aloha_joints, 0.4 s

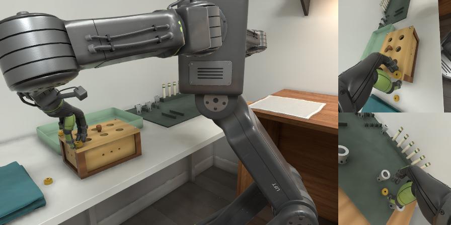R joints 105 132 -118 64 126 -53 -72, 49 -734 840, 0 0 -100, 98 -20 0, 35, tips 15 22 124, 24 72 125, 6 72 125, -10 40 66, -21 40 59. L joints 83 58 -103 107 110 -47 -51, 404 171 887, -1 1 -100, -7 100 1, 31, tips 15 -24 124, 24 -70 126, 6 -70 125, -10 -40 65, -22 -39 59. Torso joints 435. Base. Camera -26 768 1192, 22 -92 -31, -97 -22 -3
[1.455, 1.020, -1.791, 1.871, 1.923, -0.814, -0.888, 0.32, 0.015, -0.024, 0.124, 0.024, -0.070, 0.126, 0.006, -0.070, 0.125, -0.010, -0.040, 0.065, -0.022, -0.039, 0.059, 1.825, 2.303, -2.060, 1.109, 2.200, -0.928, -1.263, 0.37, 0.015, 0.022, 0.124, 0.024, 0.072, 0.125, 0.006, 0.072, 0.125, -0.010, 0.040, 0.066, -0.021, 0.040, 0.059, 0.435, 0.000, 0.000, 0.000]

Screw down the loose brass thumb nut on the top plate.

[1.511, 1.099, -1.897, 2.090, 1.289, -0.620, 0.099, 0.22, 0.015, -0.033, 0.124, 0.024, -0.065, 0.126, 0.006, -0.065, 0.125, -0.010, -0.040, 0.066, -0.021, -0.039, 0.060, 1.825, 2.302, -2.060, 1.109, 2.200, -0.928, -1.263, 0.37, 0.015, 0.022, 0.124, 0.024, 0.072, 0.125, 0.006, 0.072, 0.125, -0.010, 0.040, 0.066, -0.021, 0.040, 0.059, 0.435, 0.000, 0.000, 0.000]
